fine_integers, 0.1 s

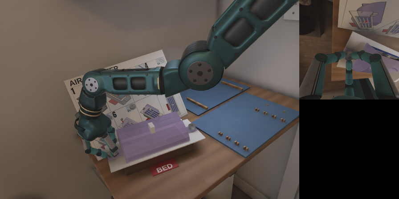R 368 404 72, -2 -21 -98, -14 -97 21, 18, tips 0 -20 151, 14 8 148, -13 8 148. Base. Camera -157 422 525, 83 -27 -49, -37 -92 -12
36836,40365,7220,29225,-2058,-149,1795,0,-1985,15070,1435,829,14849,-1334,770,14814,0,0,0

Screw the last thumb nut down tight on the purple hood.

36855,40282,7209,29293,1278,81,1867,0,-1785,15070,1435,829,15049,-1434,870,15014,17,0,-1
